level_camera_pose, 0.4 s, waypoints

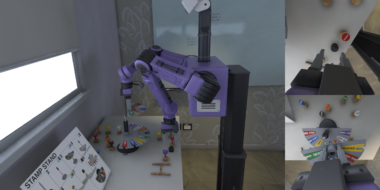R -112 467 1208, 1 100 0, -5 0 100, 32. L 116 664 1106, -1 100 -3, 100 2 6, 53. Base. Camera 730, -2 31 95, 100 7 0
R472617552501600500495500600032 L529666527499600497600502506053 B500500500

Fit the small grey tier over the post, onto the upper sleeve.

R464617545500600500514500599000 L531667527499600500599501513053
